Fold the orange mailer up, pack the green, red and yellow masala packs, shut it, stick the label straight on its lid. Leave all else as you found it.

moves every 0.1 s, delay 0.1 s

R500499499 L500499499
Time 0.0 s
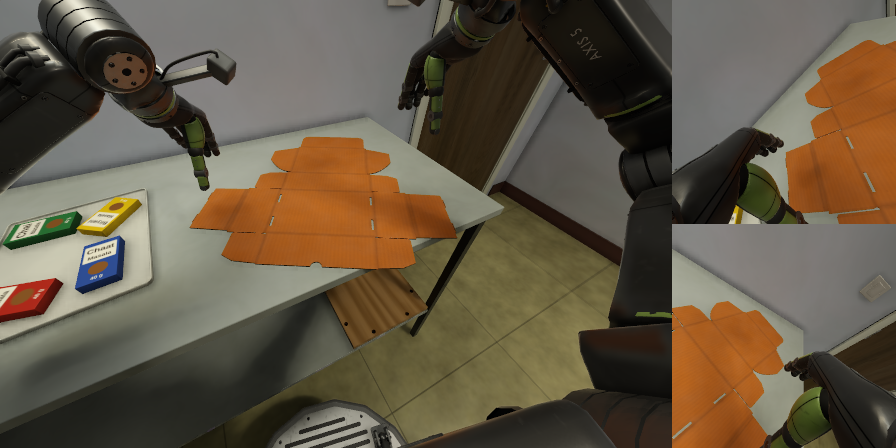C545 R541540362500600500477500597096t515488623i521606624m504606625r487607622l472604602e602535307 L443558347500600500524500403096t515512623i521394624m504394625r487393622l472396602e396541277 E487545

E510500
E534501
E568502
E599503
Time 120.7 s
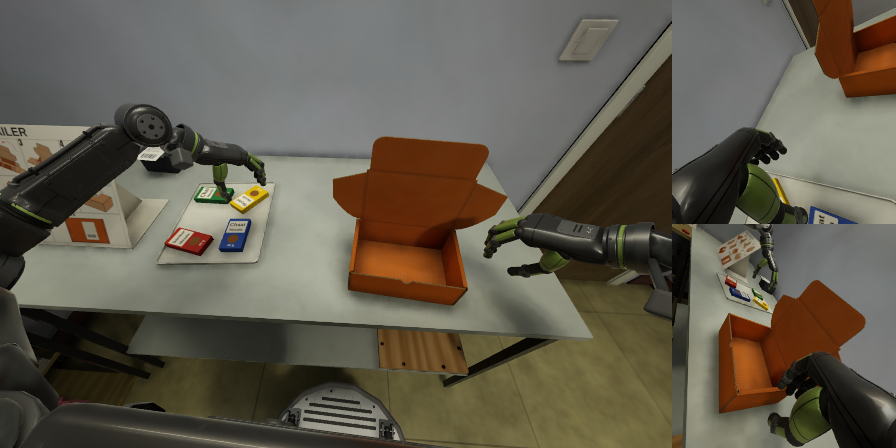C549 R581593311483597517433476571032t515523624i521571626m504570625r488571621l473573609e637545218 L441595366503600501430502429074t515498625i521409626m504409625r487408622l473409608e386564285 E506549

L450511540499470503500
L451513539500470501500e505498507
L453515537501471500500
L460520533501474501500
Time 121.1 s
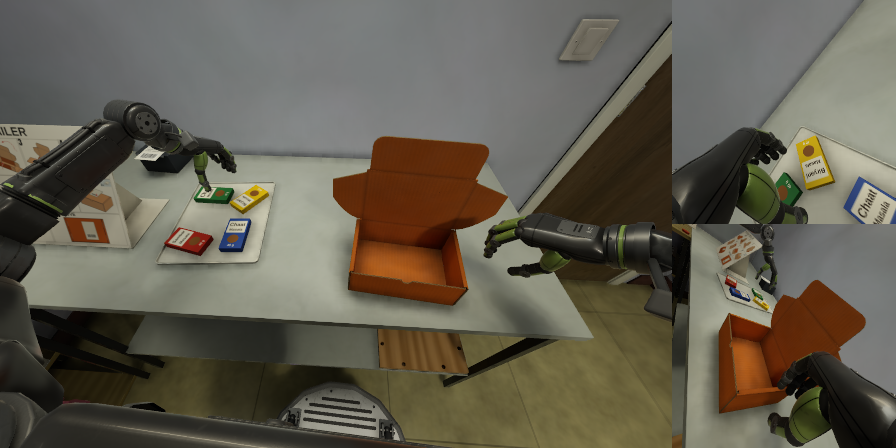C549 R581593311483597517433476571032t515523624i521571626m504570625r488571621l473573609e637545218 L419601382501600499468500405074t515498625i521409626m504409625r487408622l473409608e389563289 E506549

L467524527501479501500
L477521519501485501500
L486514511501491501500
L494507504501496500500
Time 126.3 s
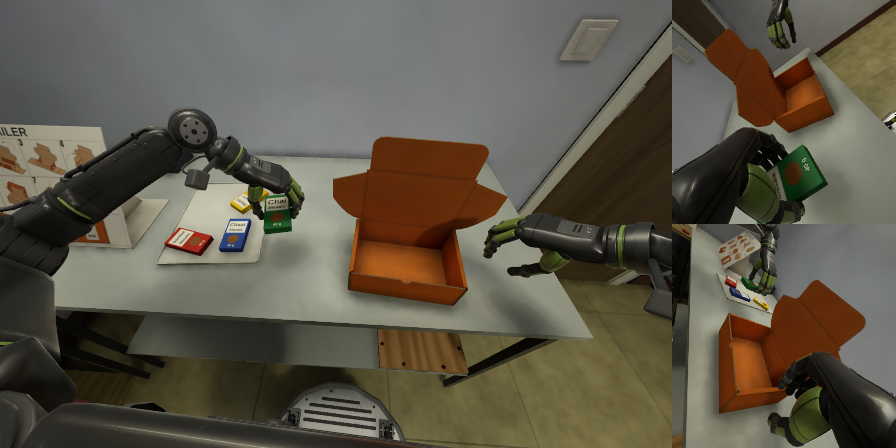C549 R581593311483597517433476571032t515523624i521571626m504570625r488571621l473573609e637545218 L477596338499600501400499495053t515490625i521421625m504422626r488422622l472410609e398567297 E506549

L566501478499510499500t501490499i499503500r500501500e543506530
L569502482500506500500e550504530
L569502486500504500500e554503527
L566503488500503499500e556502522
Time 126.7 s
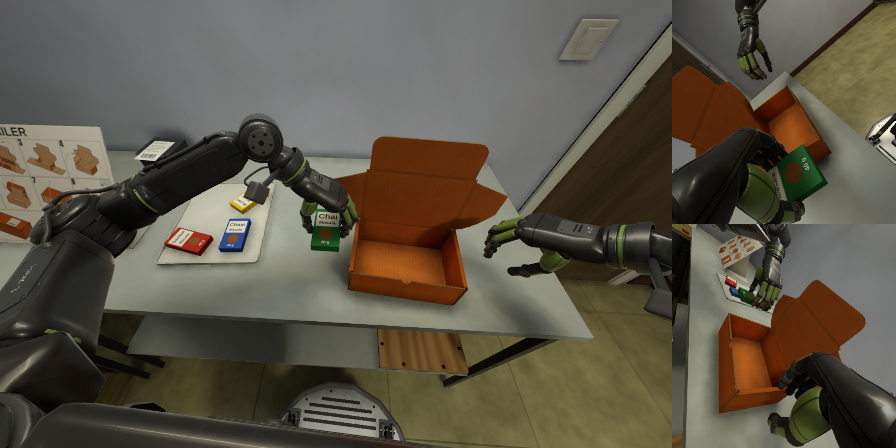C549 R581593311483597517433476571032t515523624i521571626m504570625r488571621l473573609e637545218 L506597329499600500401499510053t516489624i521421626m504421626r488421622l472410609e419569310 E506549

L561504491500503499500e553502516
L554507495500503499500e549501511
L547508497
L534505499501501499500
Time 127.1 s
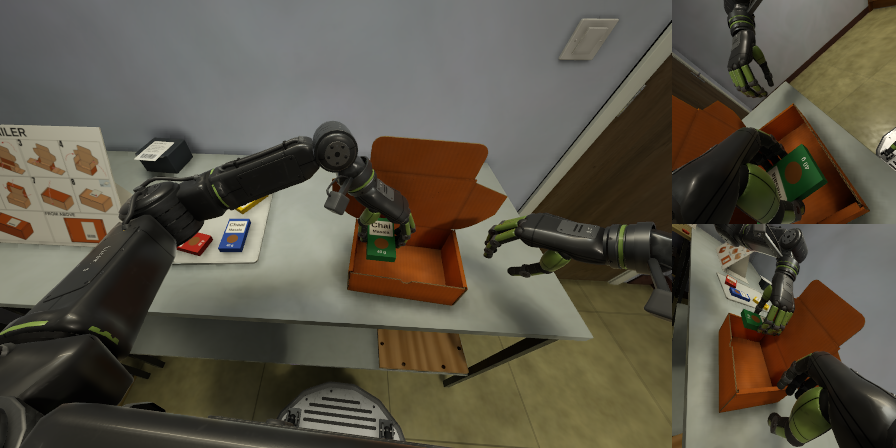C549 R581593311483597517433476571032t515523624i521571626m504570625r488571621l473573609e636545218 L532600326499600499401499515053t516489624i521421626m504421626r488421622l472410609e441570316 E506549

L522503500
L510501500
hold
hold
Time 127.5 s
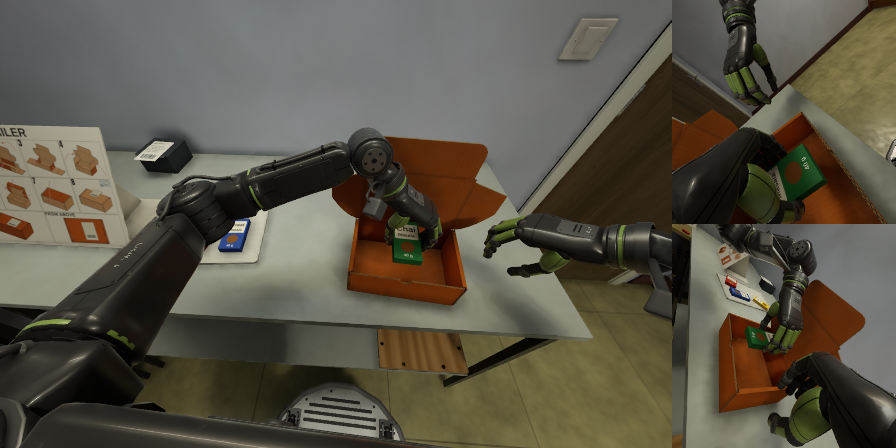C549 R581593311483597517433476571032t515523624i521571626m504570625r488571621l473573609e636545218 L541602326499600500401499516053t516489624i521421626m504421626r488421622l472410609e446570316 E506549

Lt499491500
hold
hold
L498498499
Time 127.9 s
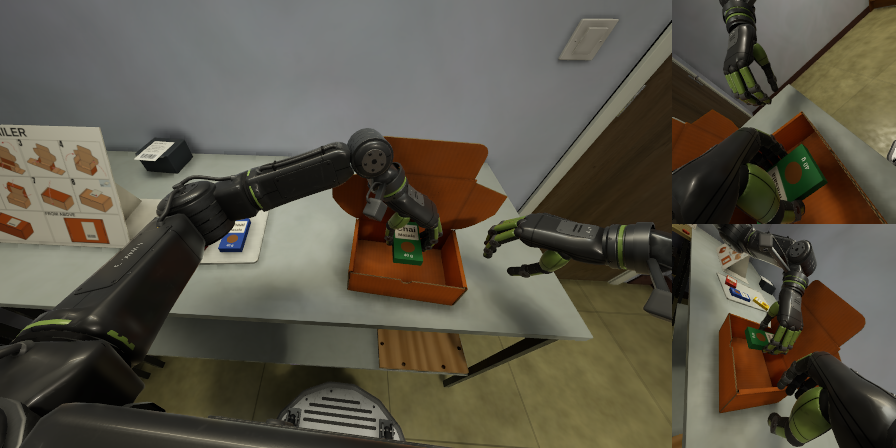C549 R581593311483597517433476571032t515523624i521571626m504570625r488571621l473573609e636545218 L541602327499600500401499516053t515489625i521421626m504421626r488421622l472410609e446570316 E506549

hold
L498499499
hold
hold
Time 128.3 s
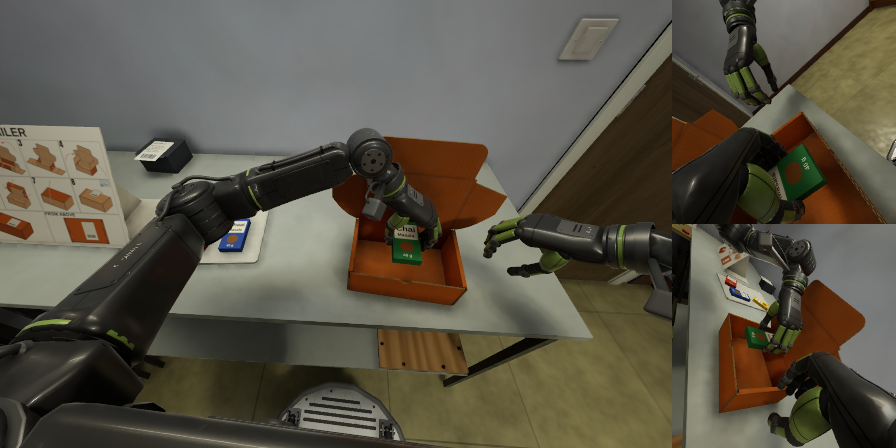C549 R581593311483597517433476571032t515523624i521571626m504570625r488571621l473573609e636545218 L540602327499600500401499516053t515489625i521421626m504421626r488421622l472410609e446570316 E506549

hold
L499505499
L499513499
L499524500
L499533500
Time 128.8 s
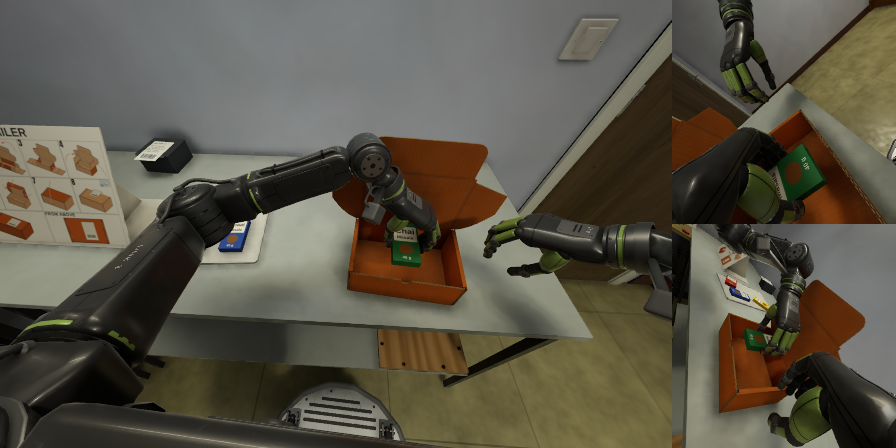C549 R581593311483597517433476571032t515523624i521571626m504570625r488571621l473573609e636545218 L540606327499600500401499516053t515489625i521421626m504421626r488421622l472410609e446573315 E506549

L499536499
L499534499
L499528500
L499520499t499491499i501504499r499501500
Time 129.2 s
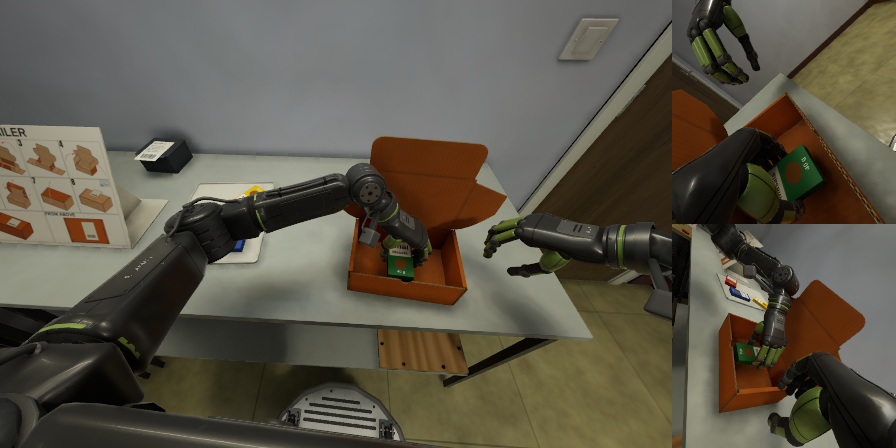C549 R581593311483597517433476571032t515523624i521571626m504570625r488571621l473573609e636545218 L540622327499600500401499516053t515489625i521421626m504421626r488421622l472410609e446581312 E506549

L499512499
L499506499
hold
hold
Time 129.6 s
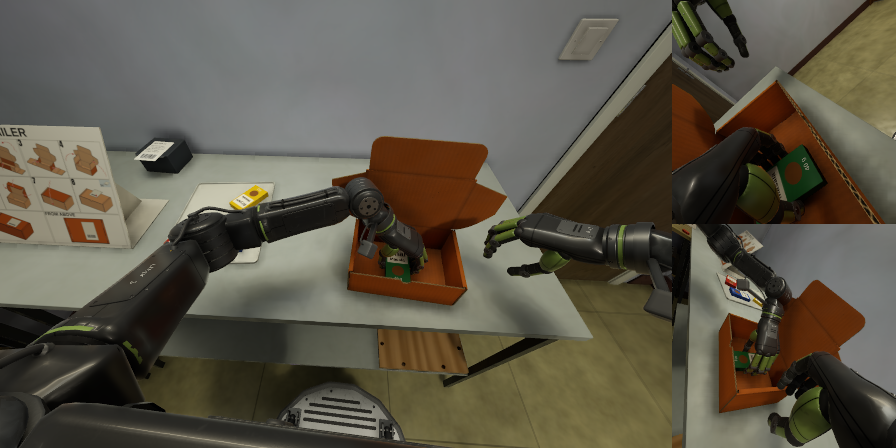C549 R581593311483597517433476571032t515523624i521571626m504570625r488571621l473573609e636545218 L540627327500600500401500516053t515490624i521421625m504422626r487421622l472410609e446583311 E506549

hold
Lt500495500i500502500m500502499
Lt500500501i500500501m500501500r500501500
Lt500502500i500498500m500498500r500498500l500498499
Lt500504500i500496500m500495500r500495500l500496498
L499500499t500510499i500488499m500487500r500487500l500492497
Li500489500m500484500r500488500l500493497
Lt500504500m500485500l500496499
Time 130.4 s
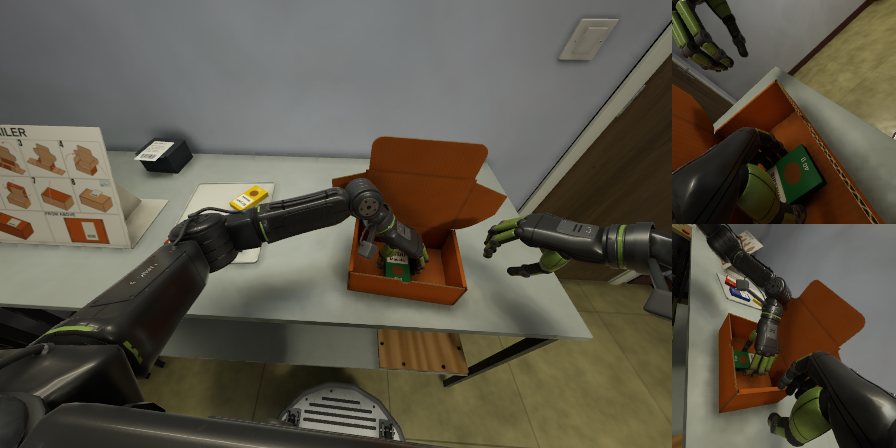C549 R581593311483597517433476571032t515523624i521571626m504570625r488571621l473573609e636545218 L540627327499600500401499516068t515497624i522413625m504415625r487413622l473407608e446583311 E506549

Lm501489499l500501501
Lt500498500r501499500
hold
Lm500501500
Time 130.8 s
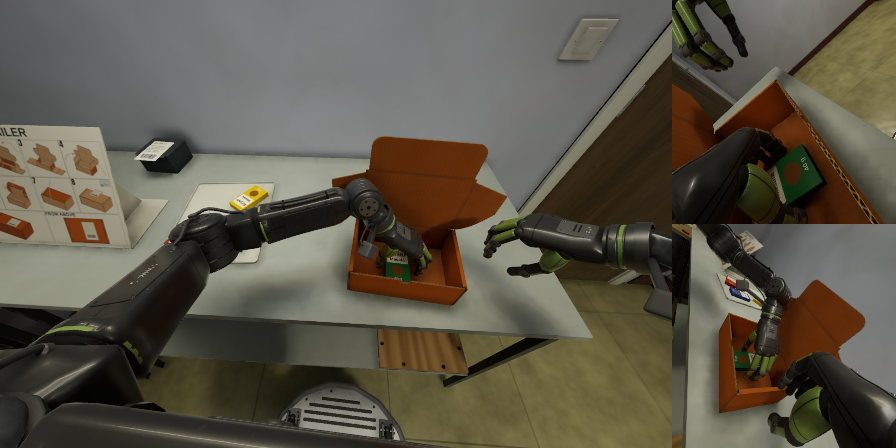C549 R581593311483597517433476571032t515523624i521571626m504570625r488571621l473573609e636545218 L540627327499600500401499516078t515499624i522408625m504402624r487408622l473408608e446583311 E506549

L499497499
L499490499m500504501
L499478500m500505501
L498465499e499482507
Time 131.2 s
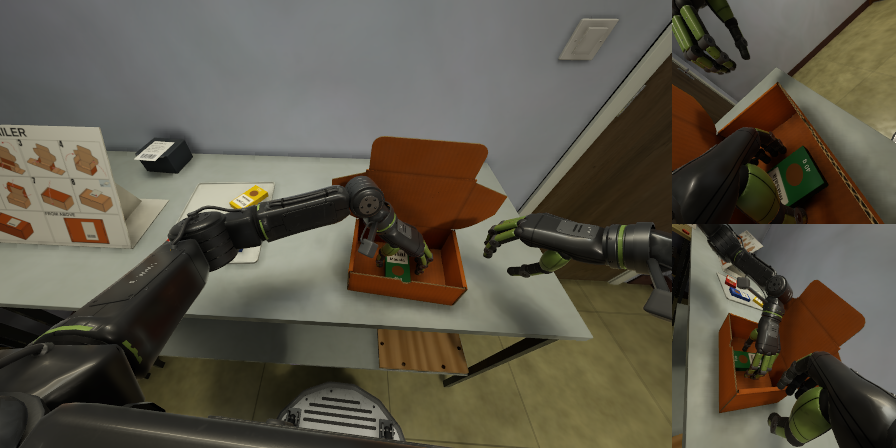C549 R581593311483597517433476571032t515523624i521571626m504570625r488571621l473573609e636545218 L540624327499600500401499516077t515498624i522408625m504404625r488408622l473408608e446583312 E506549

L496453499m500503500e498474509
L485451499e489474508
L469457500500499500500
L452469501500498500500
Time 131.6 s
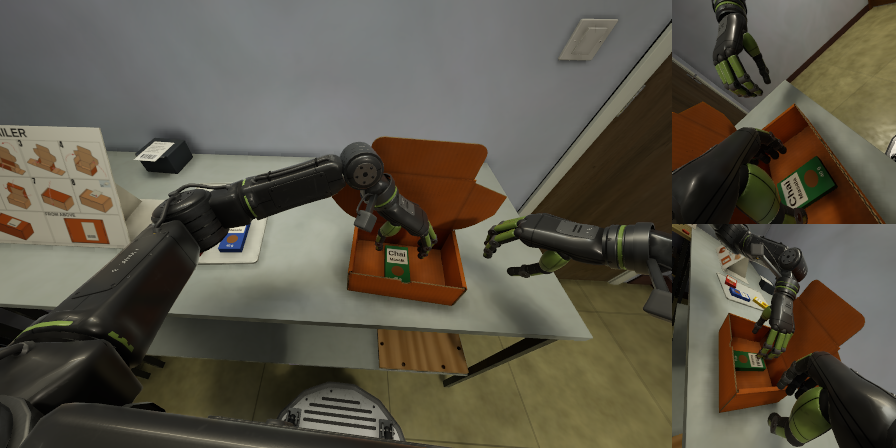C549 R581593311483597517433476571032t515523624i521571626m504570625r488571621l473573609e636545218 L534603327500600500401500515075t515498624i522408625m504408625r488408622l473408608e439571315 E506549

L438479503500497500500
L430488507499496500500
L428493510499497500500
L428496512499496501500
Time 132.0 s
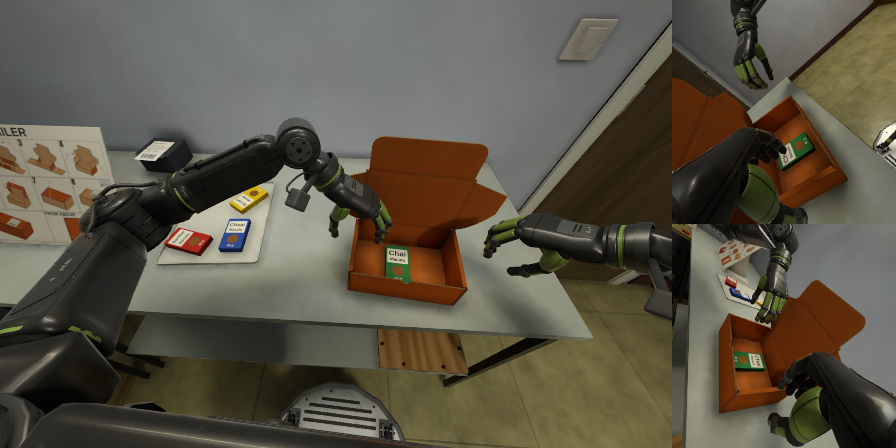C549 R581593311483597517433476571032t515523624i521571626m504570625r488571621l473573609e637545218 L509597329500600500401500511075t515498624i522408625m504408625r488408622l473408608e421570311 E506549

L428498513500495501500e448493470
L429498513500491500500
L432497512499484500500
L435497511499477501500
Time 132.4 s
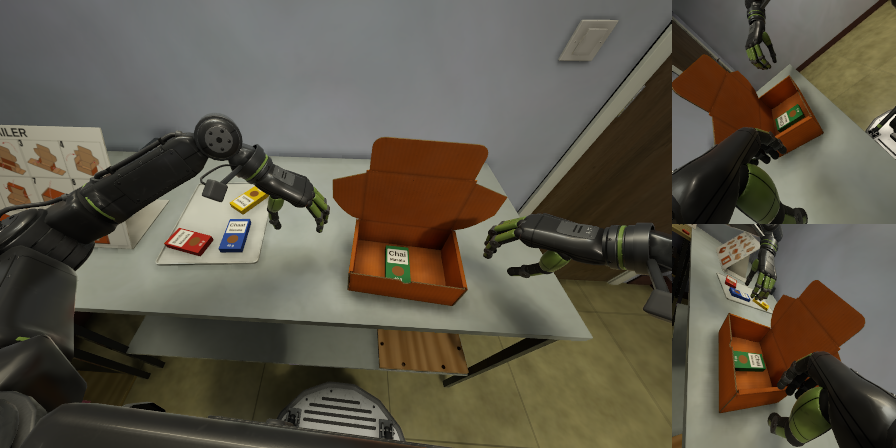C549 R581594311483597517433476571032t515523624i521571626m504570625r488571621l473573609e637545218 L479596334500600500400500499075t515498624i522408625m504408625r488408622l473408608e398568297 E506549

L438496510500472501500
L440497509500470501500
L440499510500469500500
L440502510500468500500
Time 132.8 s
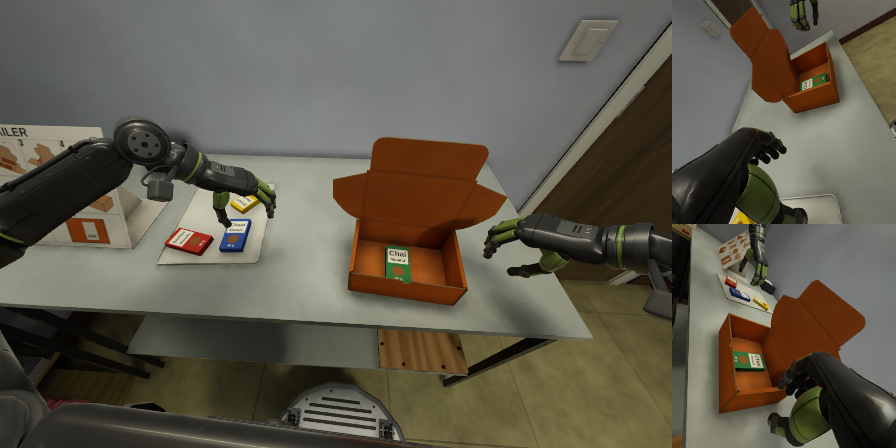C549 R581594311483597517433476571032t515523624i521571626m504570625r488571621l473573609e637545219 L448595340500600500412500452075t515498624i522408625m504408625r488408622l473408608e379562274 E506549

L440506510500468501500
L441511509500469501500
L442515509501470500500
L446519509501472500500
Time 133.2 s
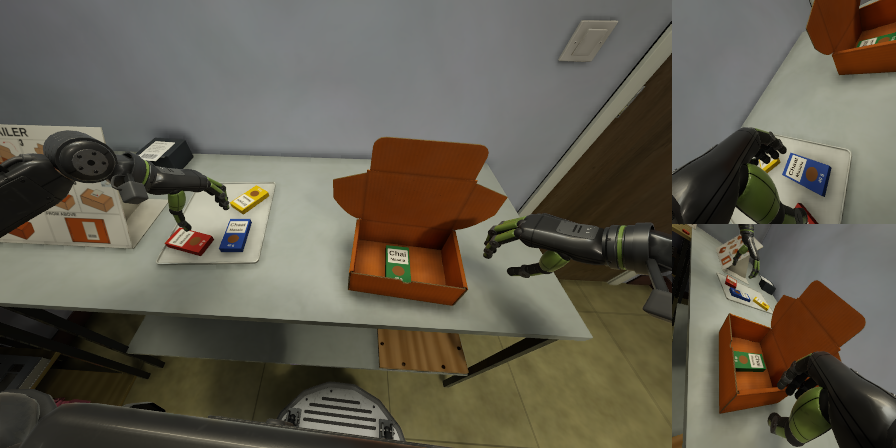C549 R581594311483597517433476571032t515523624i521571626m504570625r488571621l473573609e637545219 L425599343500600500440500420075t515498624i522408625m504408625r488408622l473408608e373557262 E506549

L453523508500476501500
L465524506500482501500
L479520503500488500500
L490512501500494500500
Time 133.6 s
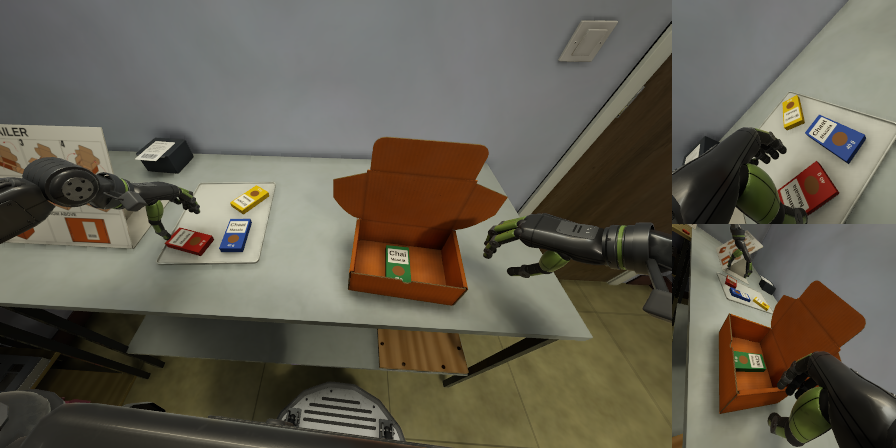C549 R581593311484597517433476571032t515523624i521571626m504570625r488571621l473573609e637545219 L406610346500600500470500404075t515498624i522408625m504408625r488408622l473408608e371553253 E506549

L496504500500498501500
L500500500
L501499500
hold
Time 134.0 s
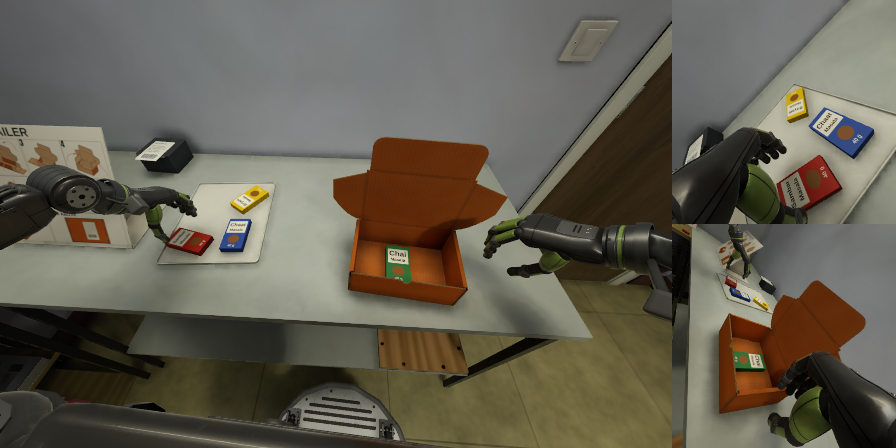C549 R581593311484597517433476571032t515523624i521571626m504570625r488571621l473573609e637545219 L405611347499600500472500404075t515498624i522408625m504408625r488408622l473408608e371553253 E506549

hold
hold
L502499500
hold
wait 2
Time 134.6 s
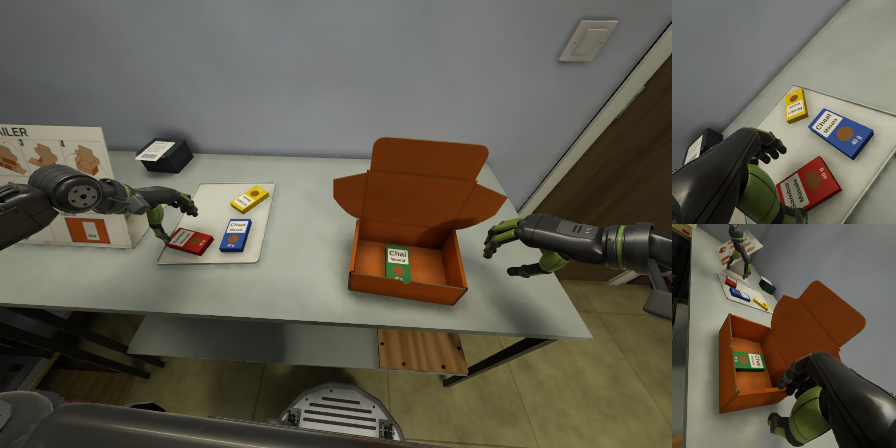C549 R581593311484597517433476571032t515523624i521571626m504570625r488571621l473573609e637545219 L405611347499600500472500404075t515498624i522408625m504408625r488408622l473408608e371553254 E506549

L501506499
L502514498
L502523497500500499500
L502528498
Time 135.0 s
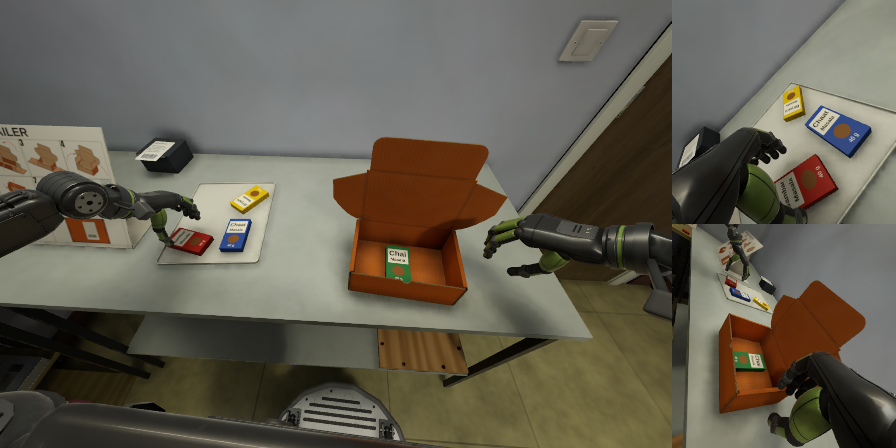C549 R581594311483597517433476571032t515523624i521571626m504570625r488571621l473573609e637545219 L406617346500600500472500404075t515498624i522408625m504408625r488408622l473408608e371554254 E506549

L501525498
L501518499t500494500i499506500m500505500r500504500l500506501
L501510499l500506501
L500504499t500494500m500505500r500504500l500504500
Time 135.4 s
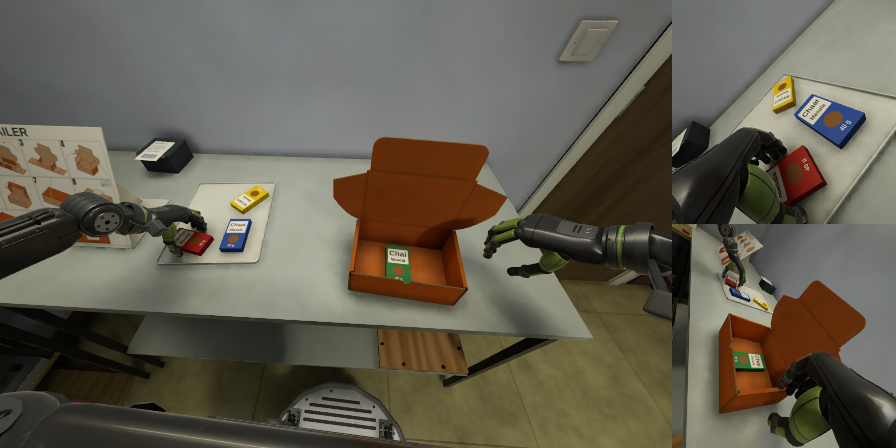C549 R581593311484597517433476571032t515523624i521571626m504570625r488571621l473573609e637545219 L406625346500600500472500404070t515496624i521411625m505410625r488409622l473412610e372556255 E506549

Lt500494500i500505500m499505500r500504500l499499499
L500499500500499500500t500495500i500505500m499505500r500504500l499497498
L500499500t500495500i500505500m500505500r500504500l499497498
Lt500495500i500505500m500505500r500505500l499497498
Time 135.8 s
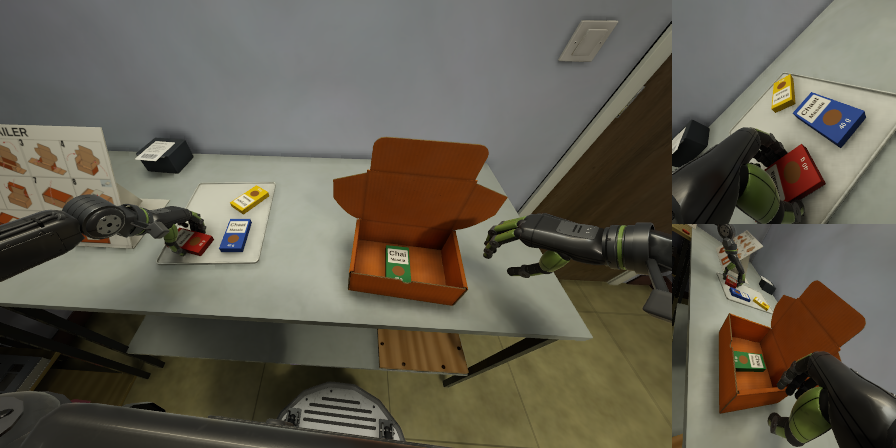C549 R581593311484597517433476571032t515523624i521571626m504570625r488571621l473573609e637545219 L406626346500600500473500404057t515489624i521418625m504417625r488415622l474417611e372556255 E506549

Lt500500501i501500500m500505500r500505500l499497498
Lt500497500i500501500m500501500r500507500l499492498
Lt500492500i500503500
Lt501489499i500504500r500501499
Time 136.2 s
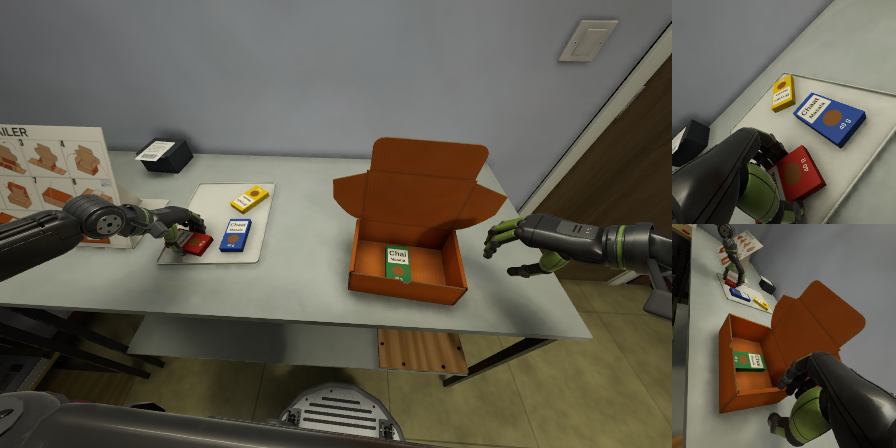C549 R581593311484597517433476571032t515523624i521571626m504570625r488571621l473573609e637545219 L406626346500600500473500404055t515489625i521419625m504419625r488420622l473412610e372556255 E506549

Lm500501500
Lt500490499i500505500m500502500
hold
L500495500m500503499
L501489499
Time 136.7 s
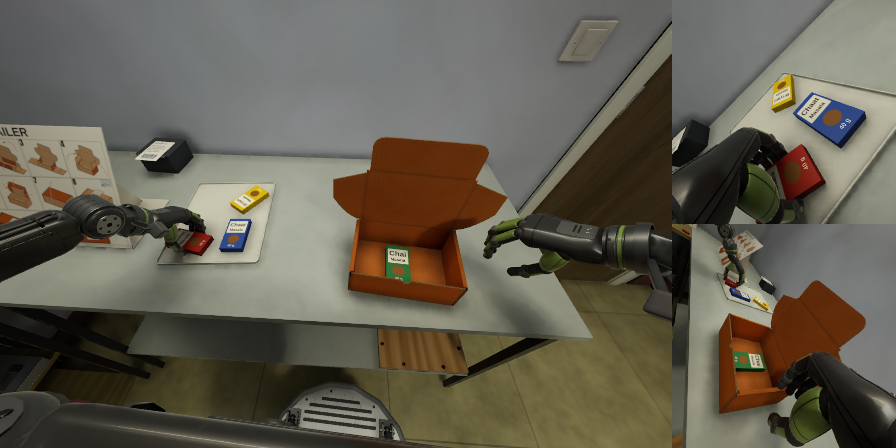C549 R581593311484597517433476571032t515523624i521571626m504570625r488571621l473573609e637545219 L406626346500600500473500404054t515487624i521419626m504418626r488419621l473410609e372556255 E506549

L504478499500502500500
L507469499500504500500
L515462498500508500500
L523459496500512500500
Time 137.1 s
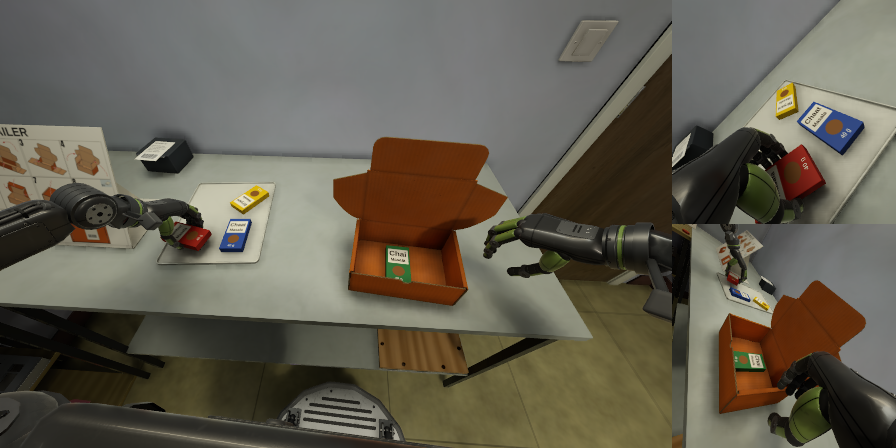C549 R581593311484597517433476571032t515523624i521571626m504570625r488571621l473573609e637545219 L408616345500600500469500405053t515487624i521419626m504419625r488419621l473410609e372554254 E506549

L534463494500518500500
L543469493500523500500
L550474493500527500500e506509524
L554479492500529500500e509510529
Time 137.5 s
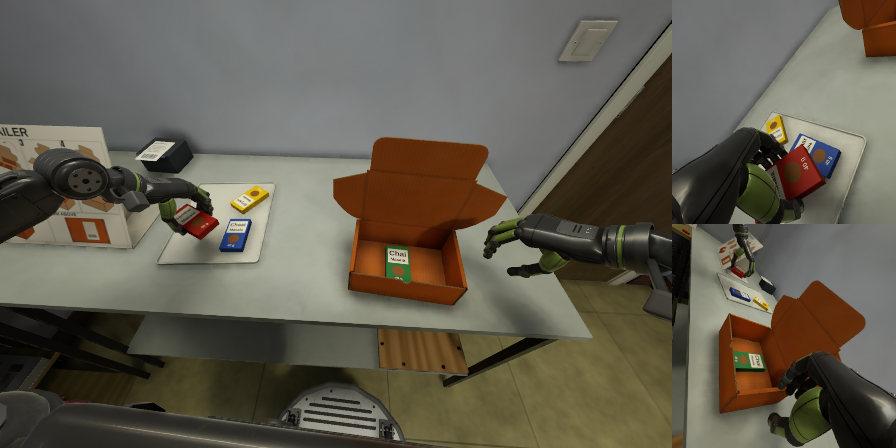C549 R581593311484597517433476571032t515523624i521571626m504570625r488571621l473573609e637545219 L425601343500600500442500418053t515487624i521419626m504419625r488419621l473410609e373556260 E506549

L556484492500529500500e513511535
L556489491500529500500t498491499
L555494491500529499500
L555499491500529499500
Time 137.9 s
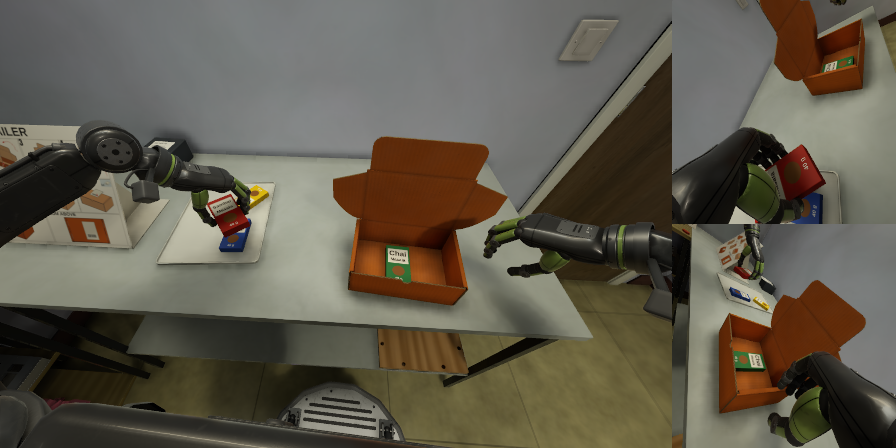C549 R581593311484597517433476571032t515523624i521571626m504570625r488571621l473573609e637545219 L449594339500600500412500452053t515487624i521419626m504419625r488419621l473410609e380561276 E506549

L555501491500529500500
L556502490500528500500
L558502490500524499500
L560501489500518499500
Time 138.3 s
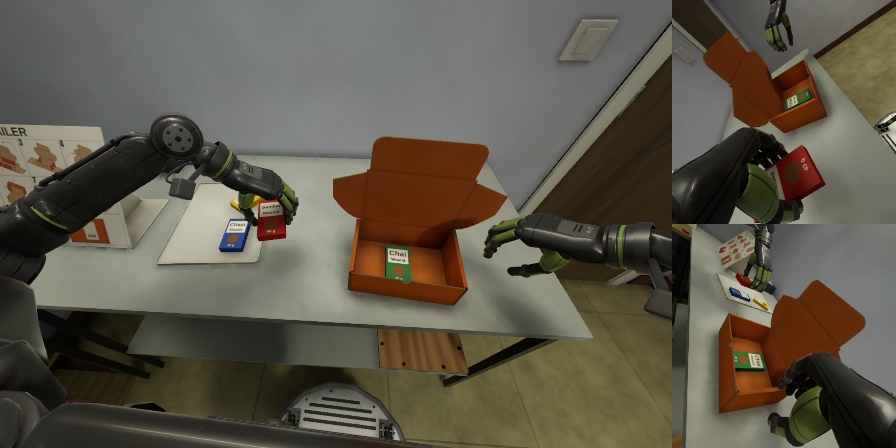C549 R581593311484597517433476571032t515523624i521571626m504570625r488571621l473573609e637545218 L474595335500600500400500493054t514487624i521419626m504419625r488419621l473410609e395568295 E506549

L562501487500512500500t501491499e542504533
L564501486500507500500e545502530
L564501486501504499500e547502526
L564501487501503499500e550501523
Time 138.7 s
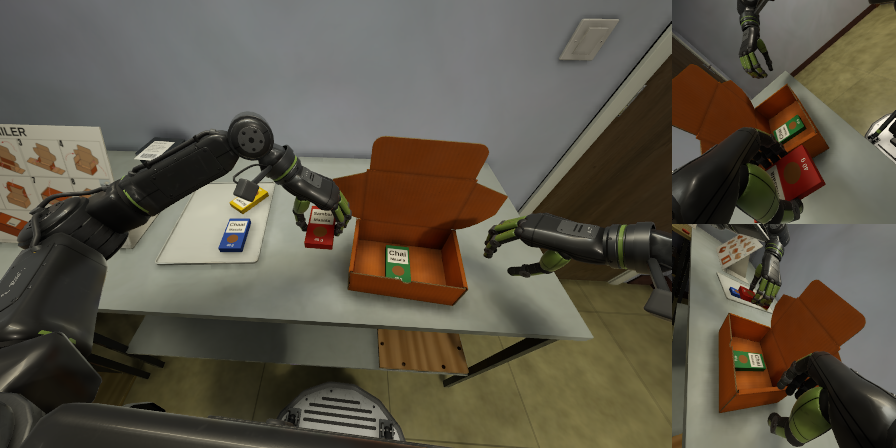C549 R581593311483597517433476571032t515523624i521571626m504570625r488571621l473573609e637545218 L502596330500600500400500510054t515487624i521419626m504419625r488419621l473410609e415569308 E506549

L560503490500502499500e551501519
L555505493500502499500
L549506496500502499500
L544506497500502499500
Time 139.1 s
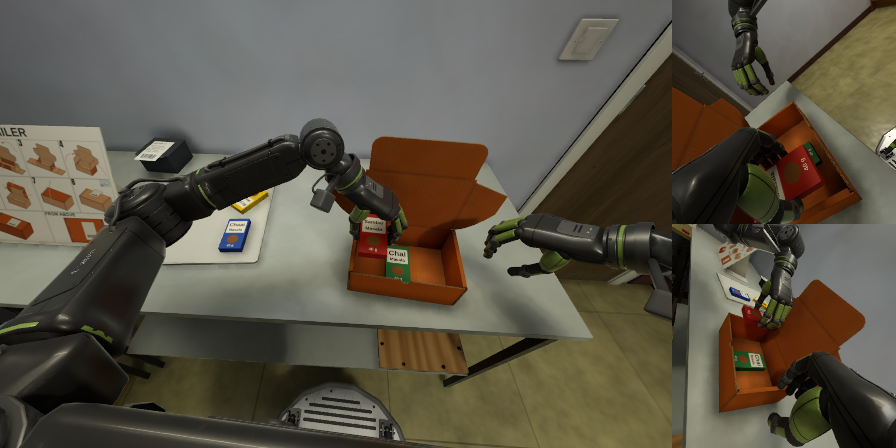C549 R581593311483597517433476571032t515523624i521571626m504570625r488571621l473573609e636545218 L528599327500600500401500514054t515487624i521419626m504419625r488419621l473410609e437570315 E506549

L532505498
L520503499
L509501500501500499500
hold
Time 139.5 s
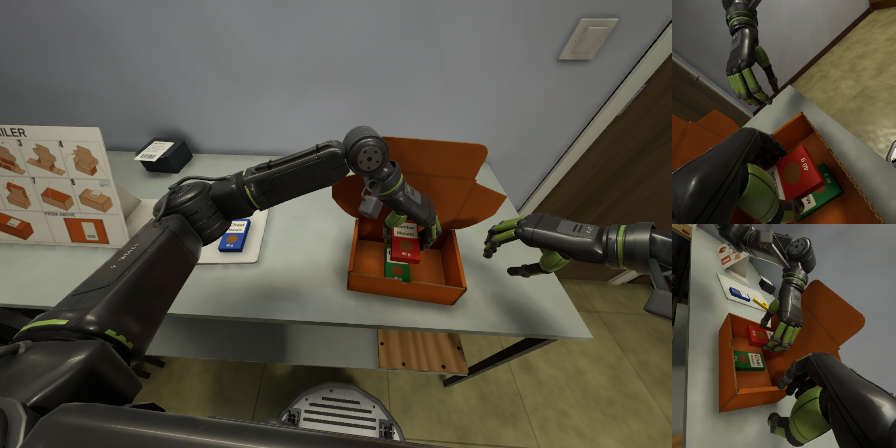C549 R581593311483597517433476571032t515523624i521571626m504570625r488571621l473573609e636545218 L541601327500600500401500515054t515487624i521419626m504419625r488419621l473410609e446570316 E506549

hold
hold
hold
hold
L498498498
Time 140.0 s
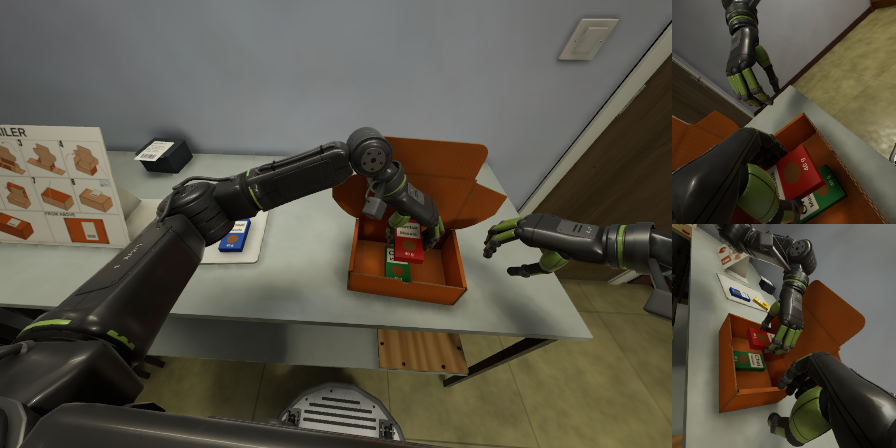C549 R581593311483597517433476571032t515523624i521571626m504570625r488571621l473573609e636545218 L541601327501600500401501516054t515487624i521419626m504419625r488419621l473410609e446570316 E506549

L497498498
hold
hold
hold
L499507499
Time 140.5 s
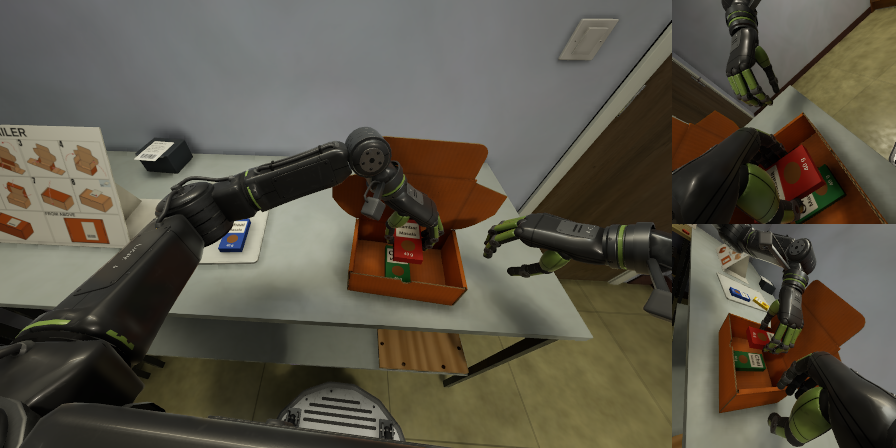C549 R581593311483597517433476571032t515523624i521571626m504570625r488571621l473573609e636545218 L540601327501600500401501516054t515487624i521419626m504419625r488419621l473410609e446570316 E506549

L499517499
L499529499
L499536500
L499535499e500515495
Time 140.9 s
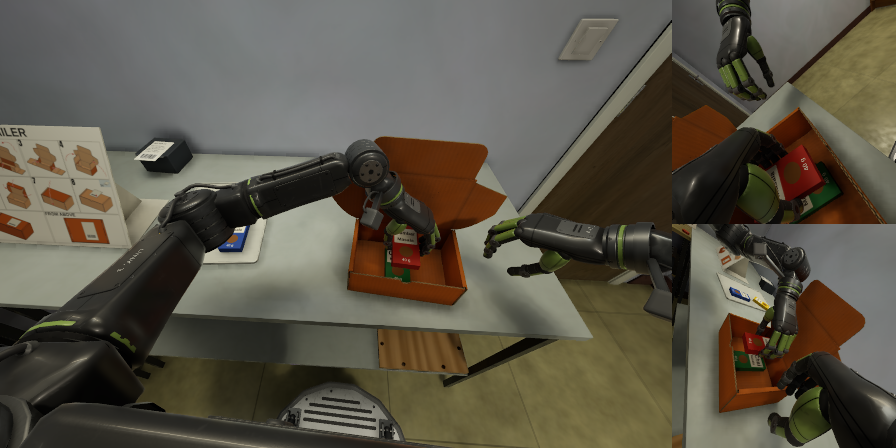C549 R581593311483597517433476571032t515523624i521571626m504570625r488571621l473573609e636545218 L541608327501600500401501516054t515487624i521419626m504419625r488419621l473410609e445574315 E506549

L499528499
L499518499
L499509499
hold
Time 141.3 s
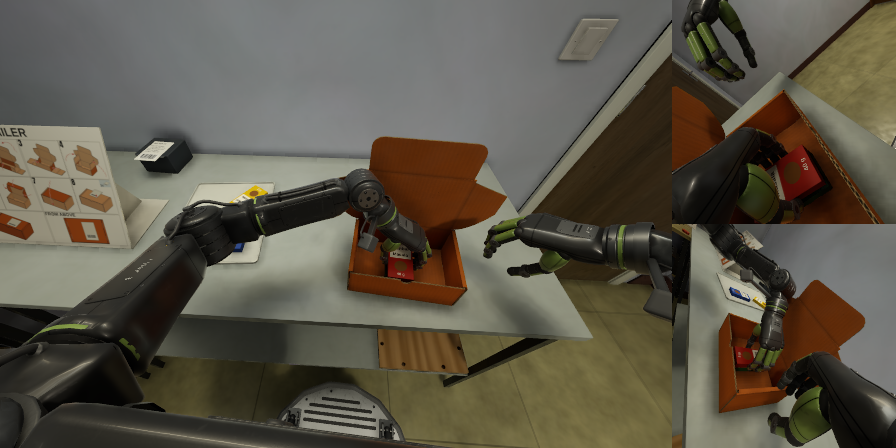C549 R581593311483597517433476571032t515523624i521571626m504570625r488571621l473573609e636545218 L540621327501600500401501516054t515487624i521419626m504419625r488419621l473410609e445580312 E506549

L499500499
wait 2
Lt500496500i500502500m500501500r500501500
Lt499500500i500500501m500500501r500500501
Lt500502500i500498500m500498500r500498500l500498499
Lt500504500i500496500m500496500r500496500l500496498
Lt500510500i500489499m500489499r500490500l500492497
Lt500510500m500491500r500490500l499493497
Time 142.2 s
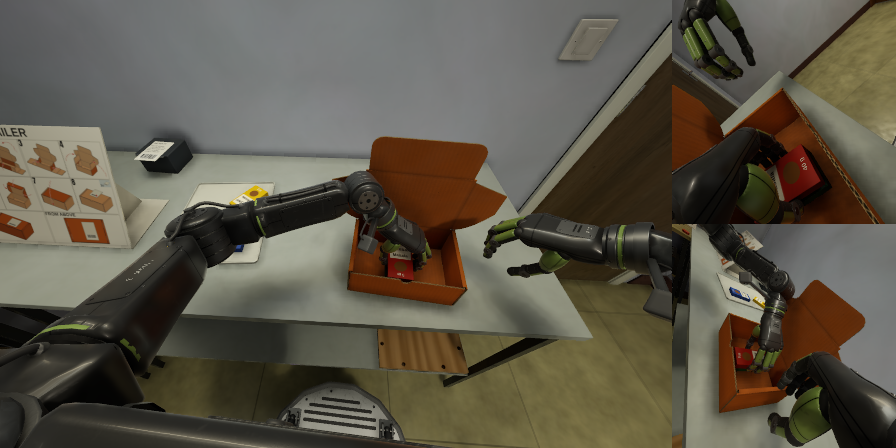C549 R581593311483597517433476571032t515523624i521571626m504570625r488571621l473573609e636545218 L541622327501600500401501516058t514490624i521417626m504417625r488417621l473410609e445581312 E506549

Ll499496499
Lt501503500i500498500l499500500
Lt501500500
hold
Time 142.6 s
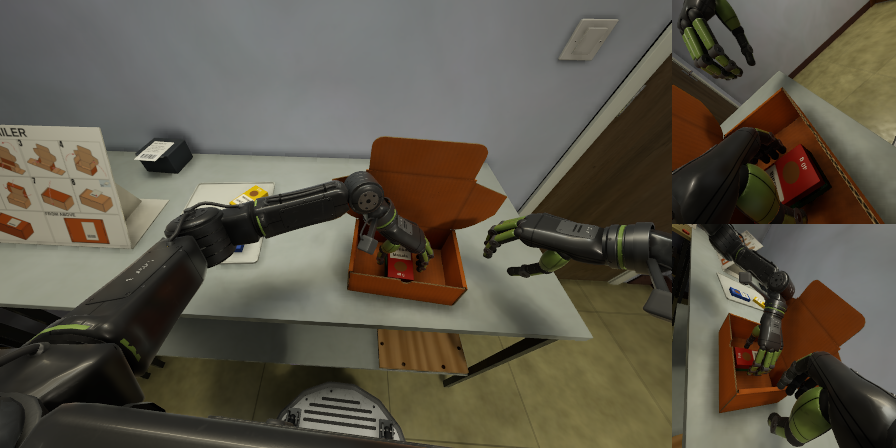C549 R581593311483597517433476571032t515523624i521571626m504570625r488571621l473573609e636545218 L541622327501600500401501516077t514499624i521407625m504408625r488407622l472405607e445581312 E506549

hold
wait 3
L499493499
L499482499
L497469499
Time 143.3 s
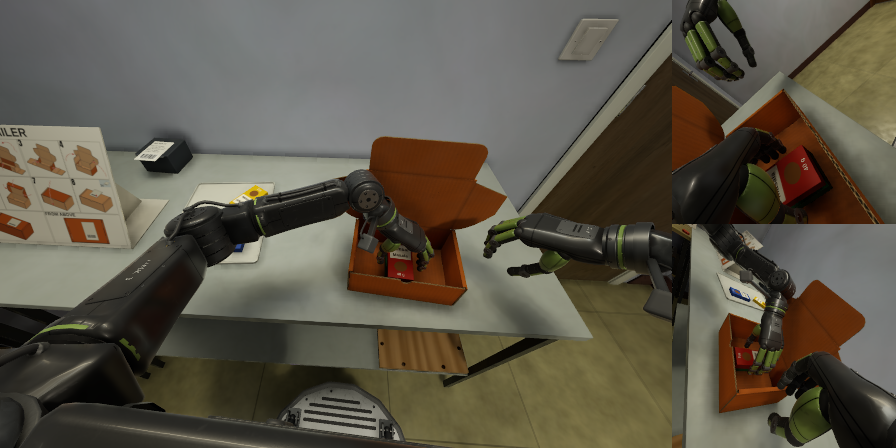C549 R581593311483597517433476571032t515523624i521571626m504570625r488571621l473573609e636545218 L541619327501600500401501516076t515499624i521407625m504408625r488407622l472405607e445579313 E506549

L493458500
L483456500
L467463500500499501500
L450473501500497501500e457487497
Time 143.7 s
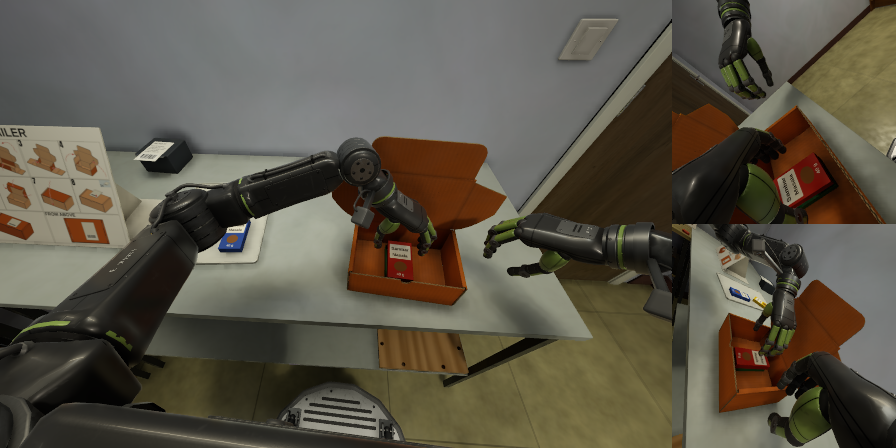C549 R581593311483597517433476571032t515523624i521571626m504570625r488571621l473573609e636545218 L535603327501600500401501515076t515499624i521407625m504408625r488407622l472405607e442573315 E506549

L438482504500497500500e445492490
L431489507499497500500e441496483
L430495509499497500500
L432497511500496500500
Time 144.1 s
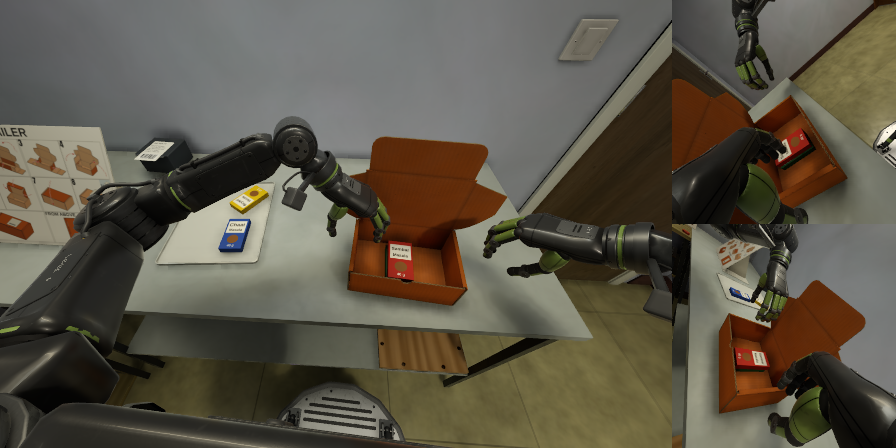C549 R581593311483597517433476571032t515523624i521571626m504570625r488571621l473573609e637545218 L505596330501600501400501510076t515499624i521407625m504408625r488407622l472405607e414569308 E506549

L433497513500495501500
L440497515499491501500
L452498517499486500500
L464499519500479500500
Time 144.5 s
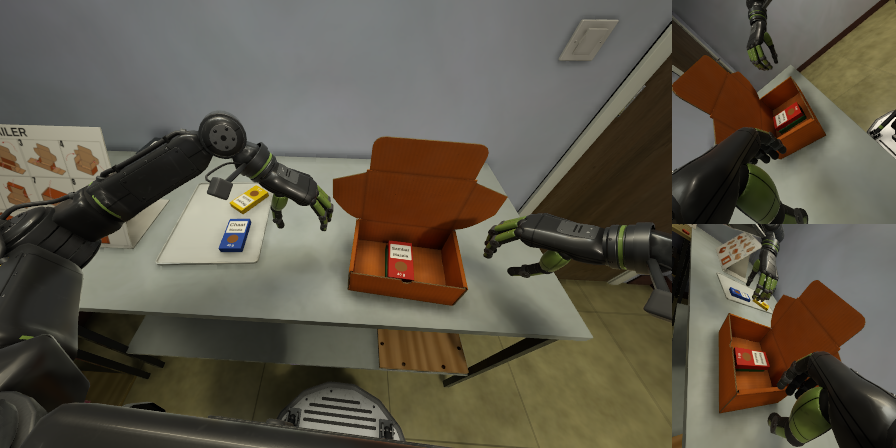C549 R581593311483597517433476571032t515523624i521571626m504570625r488571621l473573609e637545218 L482595335501600500400501499076t515499624i521407625m504408625r488407622l472405607e400568299 E506549

L475498521500473501500
L481498522500471501500e488492490
L483498522500470500500e490491492
L482498521500470500500
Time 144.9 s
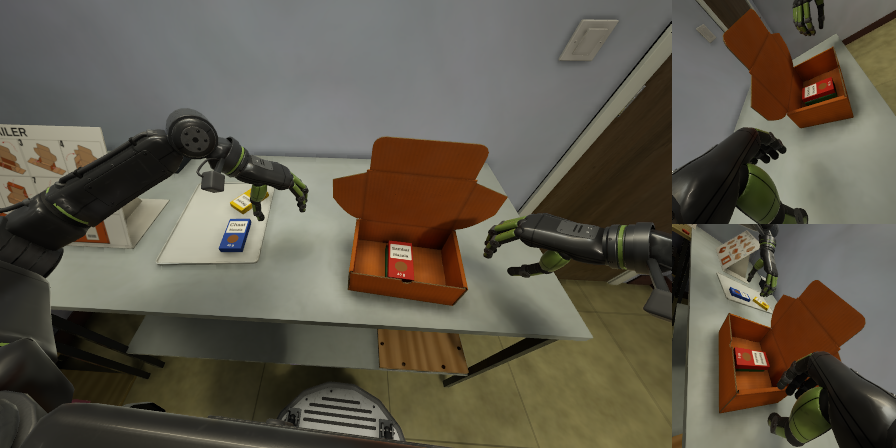C549 R581593311483597517433476571032t515523624i521571626m504570625r488571621l473573609e637545218 L471595345500600500408500460076t515499624i521407625m504408625r488407622l472405607e392566292 E506549

L482497521500470500500
L482497522500470500500
L482498522500469500500
L482498522500469500500
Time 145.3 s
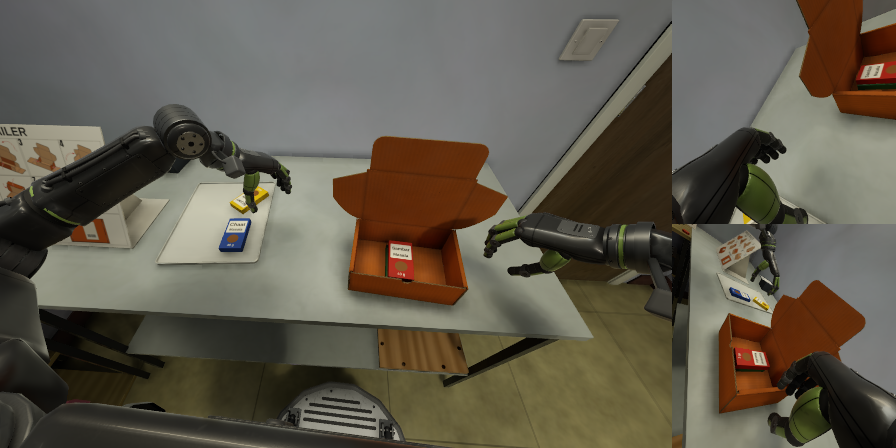C549 R581593311483597517433476571032t515523624i521571626m504570625r488571621l473573609e637545218 L463594355500600500436500423076t515499624i521407625m504408625r488407622l472405607e390564290 E506549

L482499522501470500500
L482502522501470500500
L483504521500470500500
L483506521500469500500
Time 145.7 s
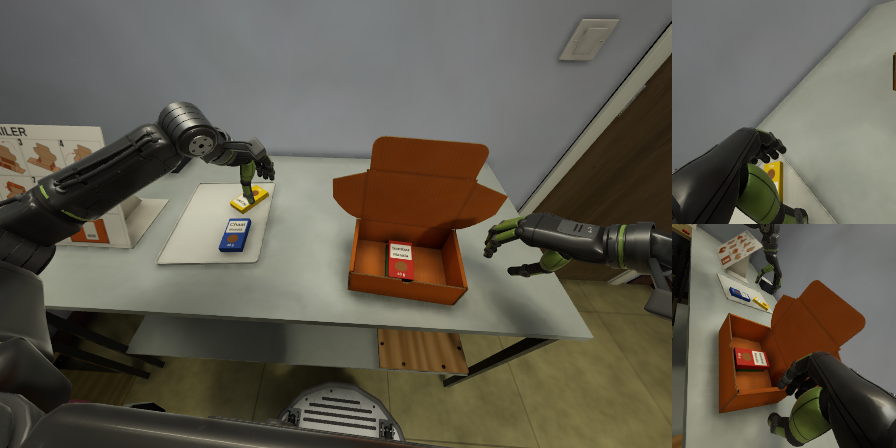C549 R581593311483597517433476571032t515523624i521571626m504570625r488571621l473573609e637545218 L454595366501600500483500401076t515499624i521407625m504408625r488407622l472405607e392564293 E506549

L482507522500469501500
L482507522500470501500e515500514
L483506522500470500500
L482507521500470500500
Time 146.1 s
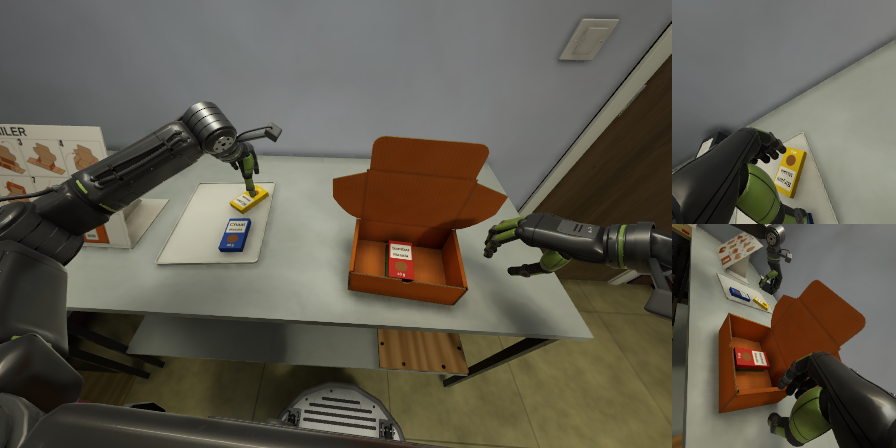C549 R581593311483597517433476571032t515523624i521571626m504570625r488571621l473573609e637545218 L447598374500600500524500403076t515499624i521407625m504408625r488407622l472405607e397564297 E506549

L482510521500470500500
L483514521500470500500
L484520520500472501500
L486521516500477501500
